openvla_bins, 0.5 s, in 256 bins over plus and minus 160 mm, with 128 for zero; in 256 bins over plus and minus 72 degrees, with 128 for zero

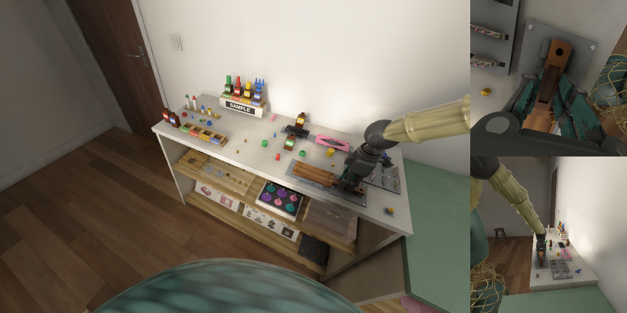R 429 99 683, 1 70 71, -49 62 -61, 27. Base. Head 10 45. Camera 592, 0 -70 -71

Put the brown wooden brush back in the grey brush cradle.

128 130 130 128 128 128 43 128 128 128 128 128
